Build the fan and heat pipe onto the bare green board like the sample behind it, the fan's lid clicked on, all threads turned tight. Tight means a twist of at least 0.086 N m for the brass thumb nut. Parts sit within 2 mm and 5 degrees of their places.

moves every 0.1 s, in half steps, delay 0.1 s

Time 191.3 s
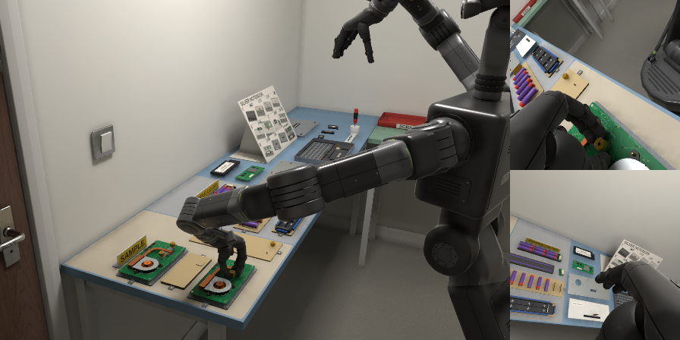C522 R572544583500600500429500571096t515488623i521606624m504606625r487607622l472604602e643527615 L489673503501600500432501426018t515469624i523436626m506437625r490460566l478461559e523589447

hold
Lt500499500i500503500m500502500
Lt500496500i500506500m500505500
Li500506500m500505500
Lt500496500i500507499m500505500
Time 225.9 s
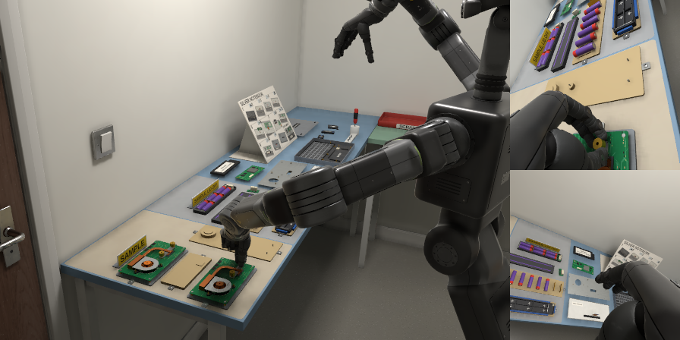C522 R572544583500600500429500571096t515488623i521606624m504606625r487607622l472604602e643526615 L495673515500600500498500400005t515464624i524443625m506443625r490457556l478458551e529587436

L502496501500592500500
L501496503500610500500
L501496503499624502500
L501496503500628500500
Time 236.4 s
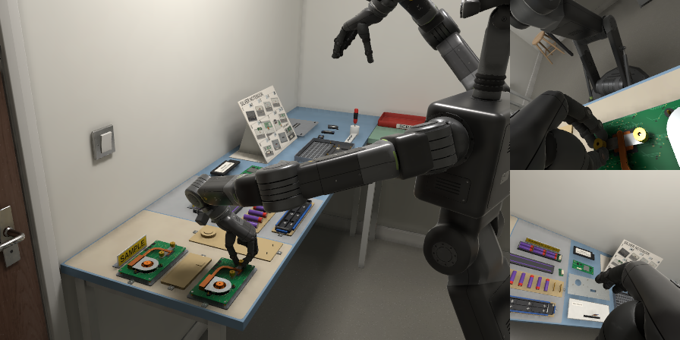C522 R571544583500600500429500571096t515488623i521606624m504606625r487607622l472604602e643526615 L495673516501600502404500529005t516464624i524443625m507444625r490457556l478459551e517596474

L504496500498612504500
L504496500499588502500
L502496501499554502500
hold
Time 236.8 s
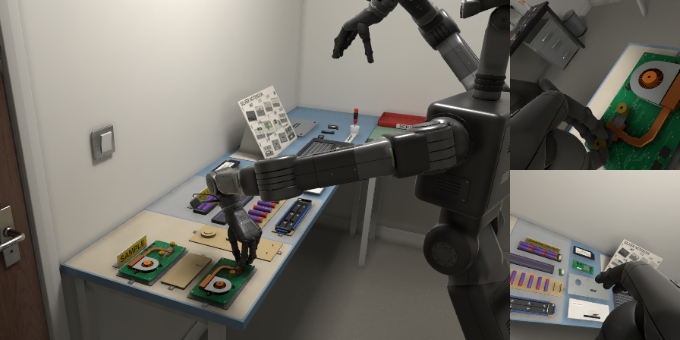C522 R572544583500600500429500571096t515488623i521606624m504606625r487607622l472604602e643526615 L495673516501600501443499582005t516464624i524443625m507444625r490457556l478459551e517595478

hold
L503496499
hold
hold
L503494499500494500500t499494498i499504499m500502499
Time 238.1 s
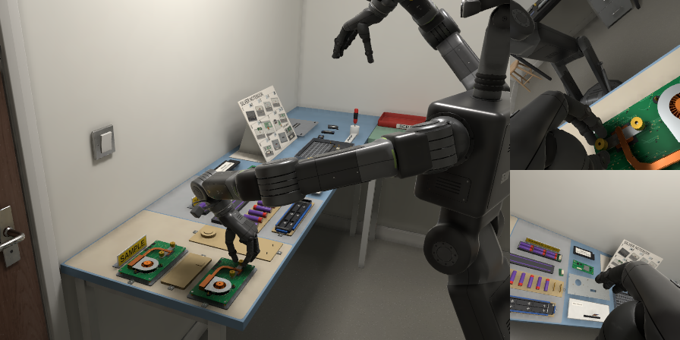C522 R571544583500600500429500571096t515488623i521606624m504606625r487607622l472604602e643526615 L495673516500600501401500515015t516468624i524438625m507438625r490457556l478459551e518596471

L502498496501374498500t500501500r500502506
L504496497500374500500i499499500r500501504l501503504
L504496497500374500500r500500503l501501504e529474393
L505496498500374500500r500500502l500501504
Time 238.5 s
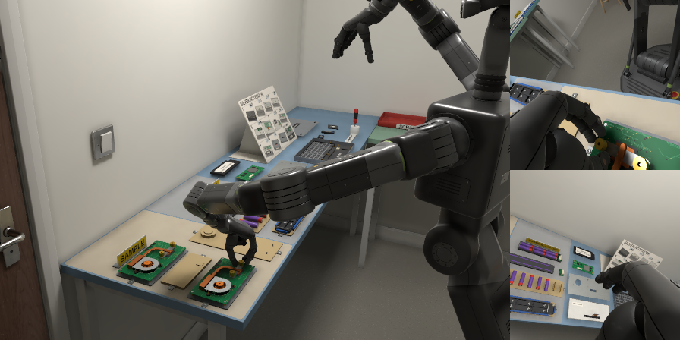C522 R572544583500600500429500571096t515488623i521606624m504606625r487607622l472604602e643526615 L495672516500600500422500437017t515469624i524437625m507437625r490459561l479461556e522594453

L505498498503376499500
L504498500502388501500r500500502l500500502
L505498498502400501500r500500502l501500502
L506498501500412500500r500500502
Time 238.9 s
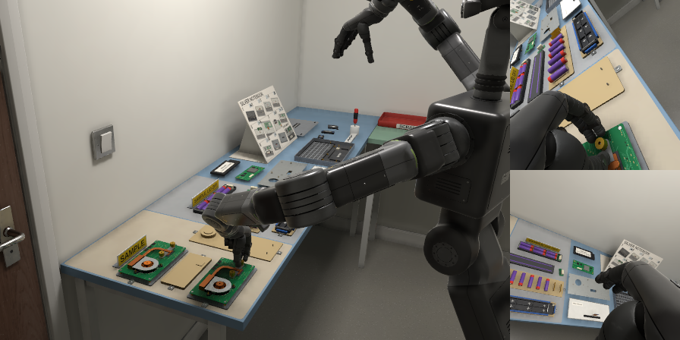C522 R572544583500600500429500571096t515488623i521606624m504606625r487607622l472604602e643526615 L495673515500600500485500401018t515469624i523436625m507437625r490459564l478461559e528588437

L504498500500428500500r500500502
L504496502502442501500
L504496502502450501500r500501501
L506498501501452498500
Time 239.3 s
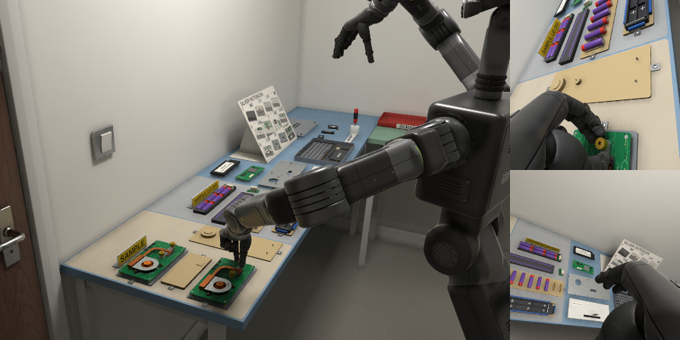C522 R572544583500600500429500571096t515488623i521606624m504606625r487607622l472604602e643526615 L495672515500600501530501405018t515469624i523436625m507437625r490460566l479461560e531584433

L504498502501452498500
L503498499500450500500
L502498501500446500500
L502496501500444500500
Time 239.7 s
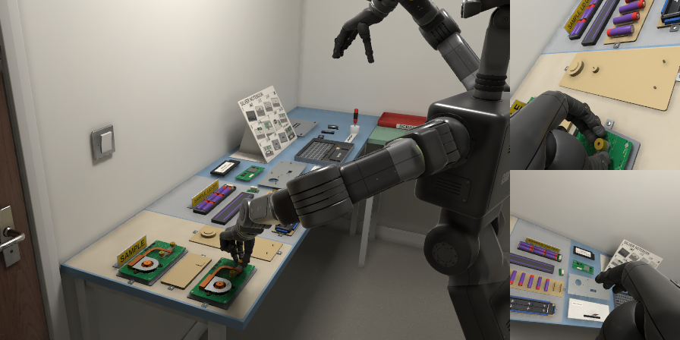C522 R572544583500600500429500571096t515488623i521606624m504606625r487607622l472604602e643526615 L496673515500600501555500417018t515469624i523436625m507437625r490460566l479461560e532584431

L501496503500444500500
L503496504500436500500
L503498504500416500500
L502498501500394500500e475534546
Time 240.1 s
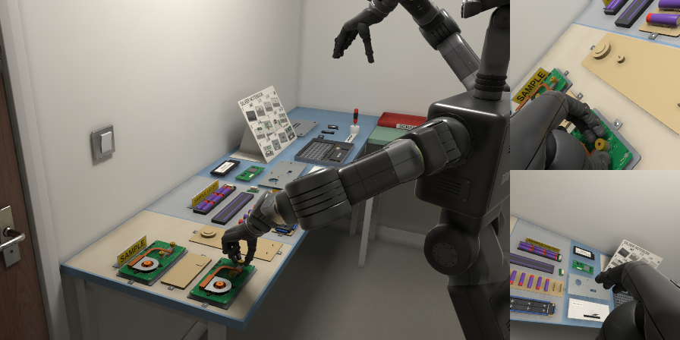C522 R572544583500600500429500571096t515488623i521606624m504606625r487607622l472604602e643526615 L496673515501600501585500447018t515469624i523436625m507437625r490460566l479461560e531587434

L501498503500378500500
L501496503500374500500
L503498504500372500500e465552593
L504500502499374497500
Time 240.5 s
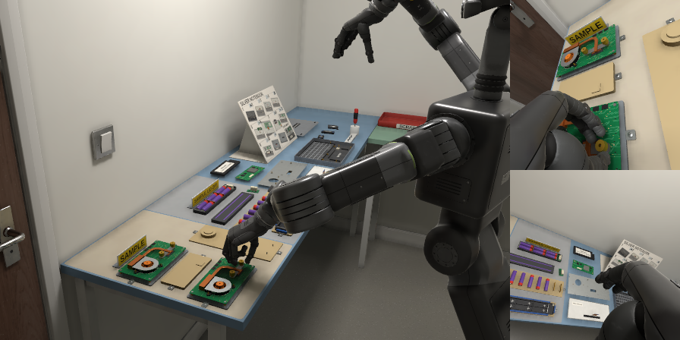C522 R572544583500600500429500571096t515488623i521606624m504606625r487607622l472604602e643526615 L496672516500600502597500523018t515469624i523436625m507437625r490460566l479461560e524596447

L504498502499374497500
L504498502499372497500
L504498502497372496500e490540584
L504500502497382496500
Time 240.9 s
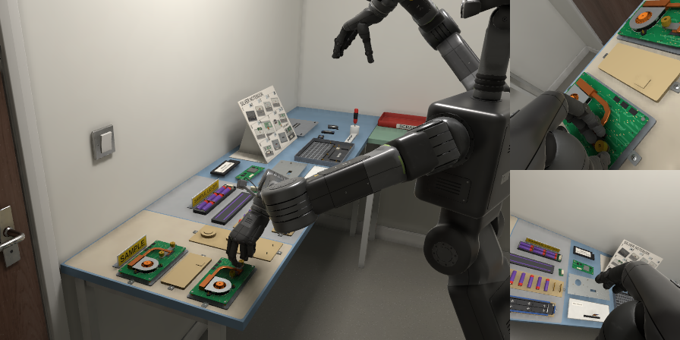C522 R572544583500600500429500571096t515488623i521606624m504606625r487607622l472604602e643526615 L496672516499600502550499587018t515469624i523436625m507437625r490460566l479461560e521604463

L504502502499408497500
L504504502500440500500
L503502499500472500500
hold
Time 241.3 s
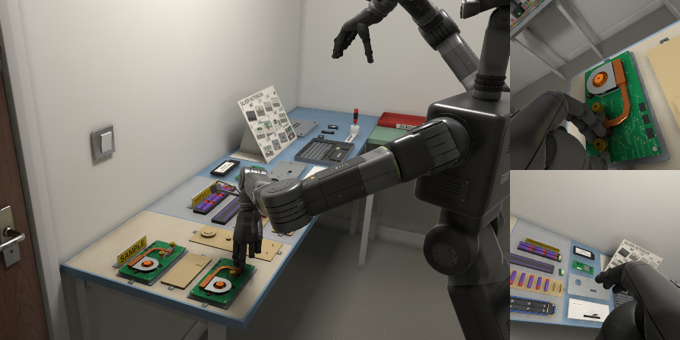C522 R571544583500600500429500571096t515488623i521606624m504606625r487607622l472604602e643526615 L496673516500600501506499600018t515469624i523436625m507437625r490460566l479461560e521608470

hold
L503496499500500500500
Lm500501500
Lt500496500i500504500m500505500
L502498501
Lt500496500m500505500
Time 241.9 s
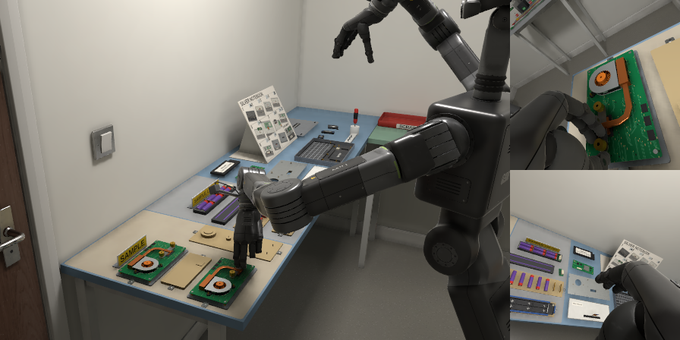C522 R572544583500600500429500571096t515488623i521606624m504606625r487607622l472604602e643526615 L496673516500600501506499600014t516468624i523438625m507439625r490460566l479461560e521608470

Lt499496500i500504500m500505500
Lt499496500i500504500m500501500
Lt500501500i500502500
Lt501494498m499504498l500500499
Lt501488496i499504498m499507497r500500497l500500497
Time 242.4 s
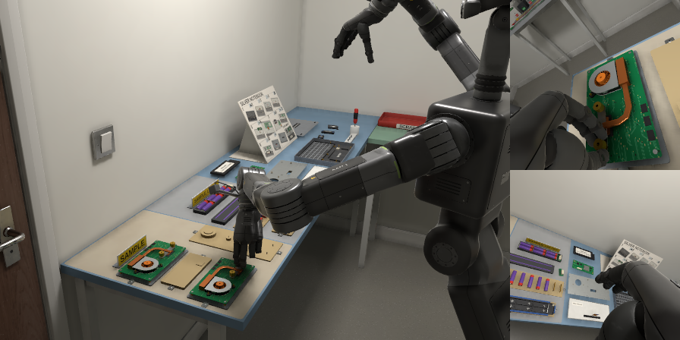C522 R572544583500600500429500571096t515488623i521606624m504606625r487607622l472604602e643526615 L496673516500600501506499600009t515466625i524441626m507442626r490460566l479461560e521608470

Lt501486496i499505498m499508497
Li499506498r500500497l501500497
L503496499500512500500t501488496r500500497l501499497
L503496499500528500500r500500497
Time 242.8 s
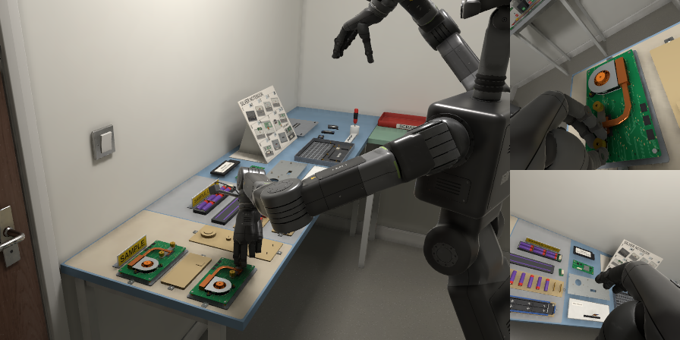C522 R572544583500600500429500571096t515488623i521606624m504606625r487607622l472604602e643526615 L496673516500600501506499600006t515463624i524442625m506443625r490460563l479461556e521608470

L503496499499558502500r500500497l500500498
L504496497501588503500r500500497l500500498e498472453
L504496497501610503500
L502496496502618501500t499488496r500499498l500499498
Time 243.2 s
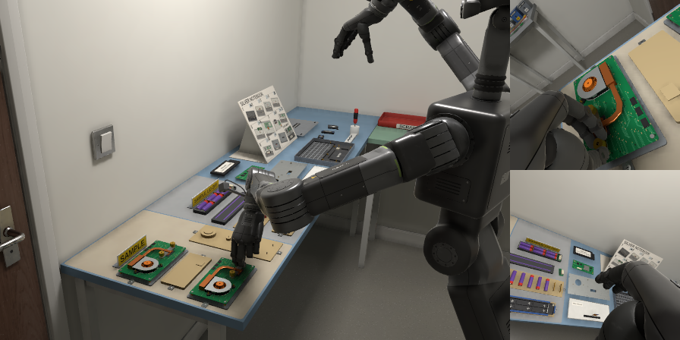C522 R572544583500600500429500571096t515488623i521606624m504606625r487607622l472604602e643526615 L496673516500600501546499589005t517463624i524442625m506444625r491460559l479460553e521604463

L501496498499620502500t499486495i499506498m500506497
L501496498499620502500t499484494i498507497m500507497r499499499
L501496498499620502500t499483493i498508497m500507496r499499499l500499499
L501496498502620501500
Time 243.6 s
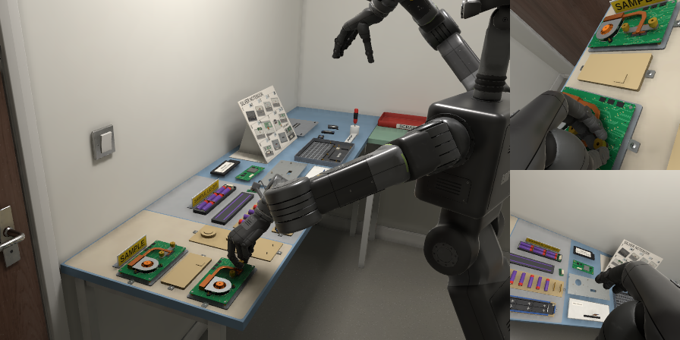C522 R572544583500600500429500571096t515488623i521606624m504606625r487607622l472604602e643526615 L496673516500600500595500531005t517463624i523442625m506445625r490459557l479459552e524596447

L501496498502620501500r500499499
L501496498502620501500m500507497r500499499l500499499
L500496500501606503500
L500496500502588501500
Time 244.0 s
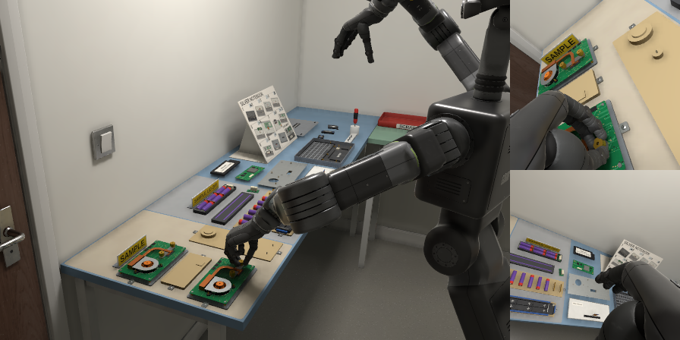C522 R572544583500600500429500571096t515488623i521606624m504606625r487607622l472604602e643526615 L496673515500600500590500456004t517462624i523442625m506444625r490458556l478458551e530588434

L500496500502574501500
L500496500502566501500t497487495i499508497m500507497r500499500
L500496500502558501500t497486495
L500496500500552500500t497490497i499506498m500506498
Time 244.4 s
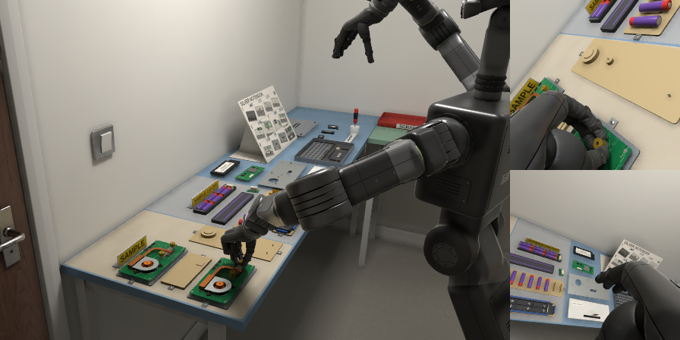C522 R572544583500600500429500571096t515488623i521606624m504606625r487607622l472604602e643527615 L496673515500600501559500419004t516463624i524442625m506444625r490458556l478458551e532585432

L500496500500548500500m500506497
L502498501499548502500t498488496
L502498501499550502500t498486494i498507497m500507496e489496512
L502498501499554502500t499484494i498508497m500508496
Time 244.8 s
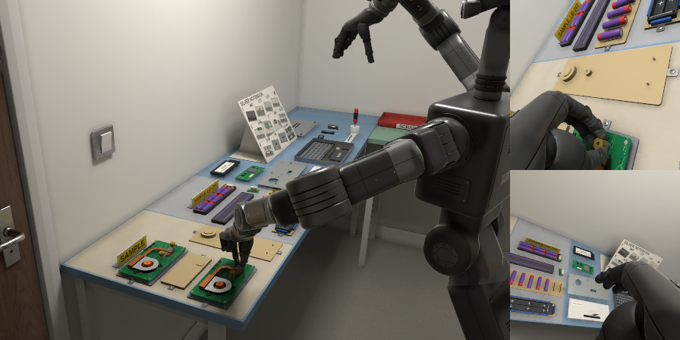C522 R572544583500600500429500571096t515488623i521606624m504606625r487607622l472604602e643527615 L495673515500600501531501405005t516463624i524442625m506444625r490457556l478458551e531585433

L502496501500558500500t499484494
L502496501502562501500m499508496
L502496501502572501500
L501496503500590500500t498489496i499507498m499506497
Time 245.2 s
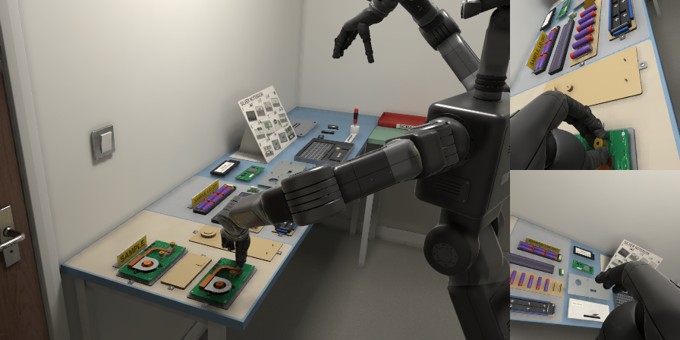C522 R572544583500600500429500571096t515488623i521606624m504606625r487607622l472604602e643527615 L495673515500600501494501400005t515462624i523442625m506444625r490457556l478458551e528587437

L501496503500608500500t498488496m500507497
L503496504500618500500t498486495i499508497m500508497
L503496504499620502500t499484494i498509496m500508496
L503496504499620502500i498508497
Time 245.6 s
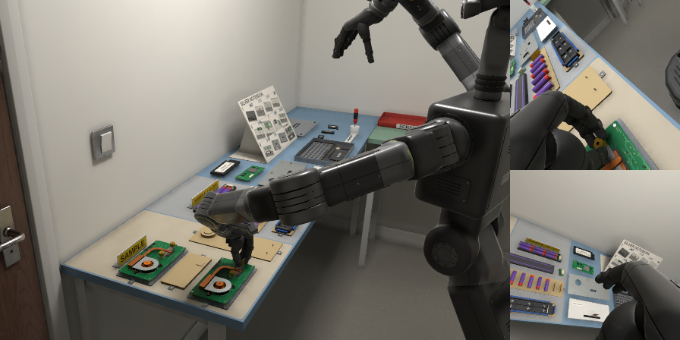C522 R572544583500600500429500571096t515488623i521606624m504606625r487607622l472604602e643527615 L495673515500600501433501426005t515463624i524443625m506444625r490457556l478458551e522593451

L504496502499620502500
L504496502499620502500
L504496502499616502500e484502587
L504496502499608502500
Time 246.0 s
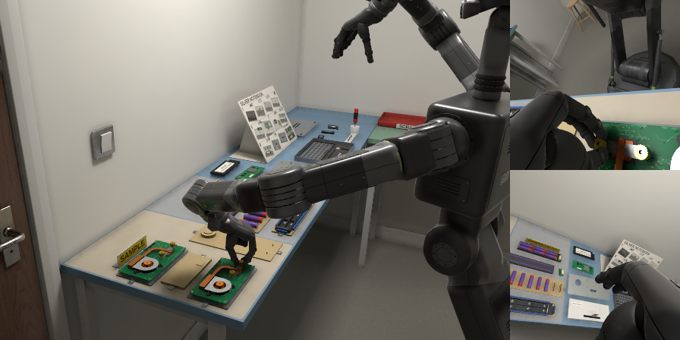C522 R571544583500600500429500571096t515488623i521606624m504606625r487607622l472604602e643526615 L495673516500600502400500494005t516463624i524442625m507444625r490457556l478458551e518597468

L504496500498598504500
L504496500498588504500
L504496500498580504500
L503496499497572501500t496488496i499507498m500504499
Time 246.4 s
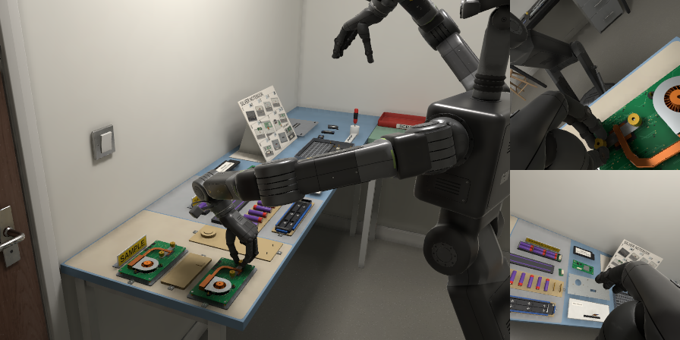C522 R572544583500600500429500571096t515488623i521606624m504606625r487607622l472604602e643526615 L495673516500600502415499553005t517463624i524442625m506445625r490457556l478458551e517596476

L503496499499562502500t495487495i499508497
L503496499499552502500t494485494
L502496496499540502500t496483494i498511496m500504498
L500496496499524502500t501485495
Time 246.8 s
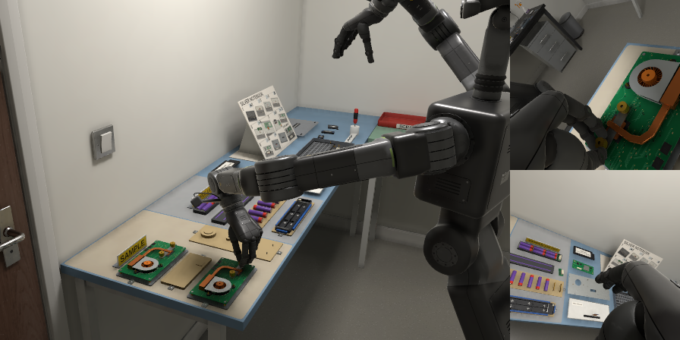C522 R572544583500600500429500571096t515488623i521606624m504606625r487607622l472604602e643526615 L496673517500600501442499581003t513462623i525440625m506447625r490457556l478458551e517595477

Lt502484494i497513495m500504498
hold
hold
L499496497500492500500t501490497i498508498m500502500
